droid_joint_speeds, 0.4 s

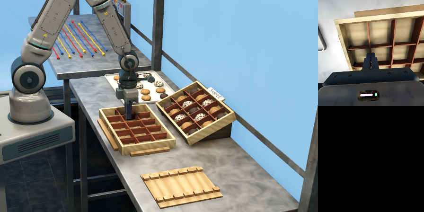R joints 23 22 -4 133 4 24 -11, 381 -164 887, 1 0 -100, -34 -94 0, 2. Torso joints 523. Base. Camera -678 -1529 1706, 61 68 -41, 76 -65 4

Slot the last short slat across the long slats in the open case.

[0.00, 0.00, 0.00, 0.00, 0.00, 0.00, 0.00, 0.85, 0.000, 0.000, 0.000, 0.000]
